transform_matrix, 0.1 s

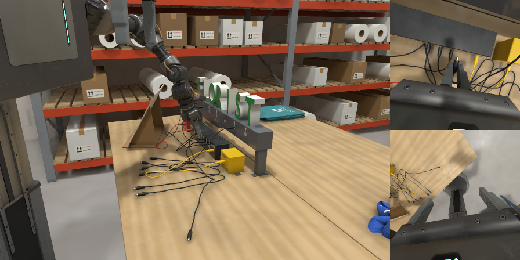R 380 -76 534, 0 0 -100, 0 -100 0, 110. L 347 642 113, 31 17 -94, 50 -86 1, 11. Base. Camera 580 -557 530, -19 93 -32, 98 20 -1
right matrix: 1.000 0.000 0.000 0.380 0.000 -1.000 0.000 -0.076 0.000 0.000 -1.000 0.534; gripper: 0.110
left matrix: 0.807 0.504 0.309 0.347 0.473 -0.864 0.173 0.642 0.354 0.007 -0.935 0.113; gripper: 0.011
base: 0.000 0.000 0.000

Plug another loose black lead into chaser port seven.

left matrix: 0.810 0.503 0.301 0.347 0.474 -0.864 0.170 0.642 0.346 0.005 -0.938 0.112; gripper: 0.000
